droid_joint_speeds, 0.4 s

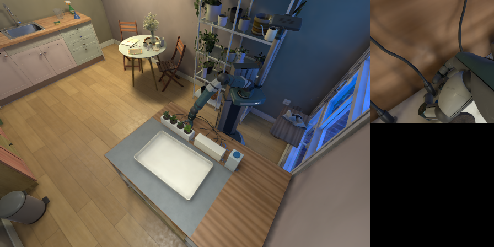R joints 70 57 87 19 -132, 244 -601 862, -20 -74 -64, 45 51 -74, 13, tips 17 27 107, 17 67 108, 6 43 74. Torso joints 708. Base. Camera 1271 -690 2159, -63 6 -77, 8 100 2

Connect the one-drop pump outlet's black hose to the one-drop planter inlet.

[0.02, -0.22, 0.17, 0.03, -0.05, 0.87, 0.000, 0.000, 0.000, 0.000, 0.000, 0.000, 0.000, 0.000, 0.000, 0.000, 0.000, 0.000, 0.000]
